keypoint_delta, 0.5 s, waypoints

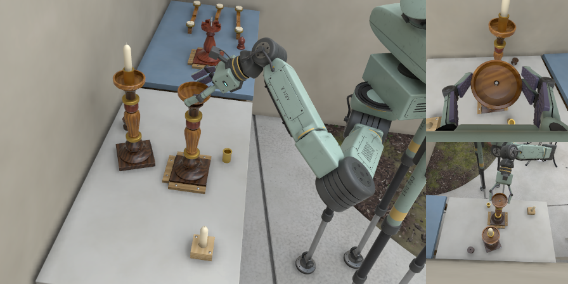R -7 644 937, -74 63 22, 22 -8 97, 92. Camera 978, 5 66 75, 100 -7 0

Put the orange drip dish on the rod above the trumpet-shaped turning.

R500513499502499512499501492
